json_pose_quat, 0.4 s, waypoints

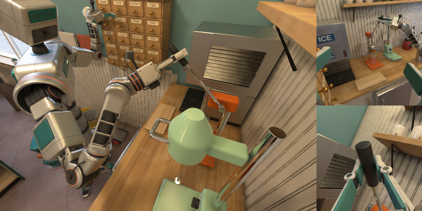R 590 -501 561, 94 12 33, -10 -81 58, 24. L 424 226 564, 35 -93 -7, -90 -32 -29, 144. Camera 307 -945 752, 31 70 -64, 92 -39 2
{"right": {"position": [0.590, -0.501, 0.561], "rotation": [0.213, 0.536, 0.222, 0.786], "gripper": 0.024}, "left": {"position": [0.424, 0.226, 0.564], "rotation": [0.301, 0.533, -0.501, 0.612], "gripper": 0.144}}

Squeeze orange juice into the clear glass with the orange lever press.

{"right": {"position": [0.564, -0.473, 0.506], "rotation": [0.276, 0.448, 0.275, 0.805], "gripper": 0.000}, "left": {"rotation": [0.300, 0.534, -0.500, 0.612]}}
